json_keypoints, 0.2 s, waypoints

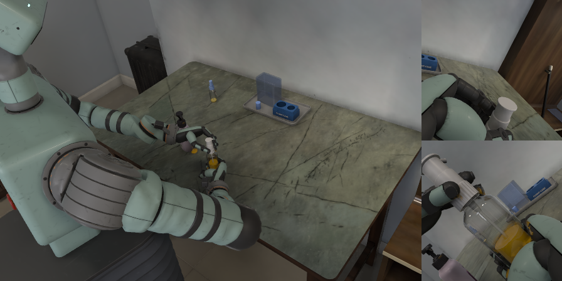R 407 84 88, -9 99 5, 100 9 0, 0, tips -16 15 83, 19 32 68, 5 24 64. L 413 35 161, 8 -95 -32, -100 -8 -1, 13, tips 14 -25 104, 17 -49 105, 2 -51 104. Base. Camera -11 -693 887, 39 66 -64, 79 -60 -14
{"right": {"points": [418.7, -35.7, 82.6, 397.5, 82.7, 88.1, 417.5, 84.6, 88.1], "thumb": [-16.4, 15.5, 83.2], "index": [18.9, 32.4, 68.1], "middle": [4.7, 24.0, 63.9]}, "left": {"points": [403.4, 148.8, 199.6, 396.3, 34.1, 161.3, 428.8, 36.7, 161.5], "thumb": [14.3, -24.7, 104.1], "index": [16.5, -48.6, 104.6], "middle": [1.6, -51.2, 104.4]}, "base": [0.0, 0.0, 0.000]}

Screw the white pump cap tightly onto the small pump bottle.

{"right": {"points": [420.7, -36.1, 83.9, 398.3, 82.1, 89.8, 418.5, 84.2, 89.9], "thumb": [-16.7, 16.8, 83.1], "index": [19.6, 30.7, 62.4], "middle": [4.8, 23.8, 61.9]}, "left": {"points": [404.1, 149.0, 198.8, 395.1, 34.5, 160.5, 427.9, 36.5, 160.7], "thumb": [15.0, -23.1, 104.2], "index": [17.8, -49.6, 104.6], "middle": [1.5, -52.2, 104.4]}}
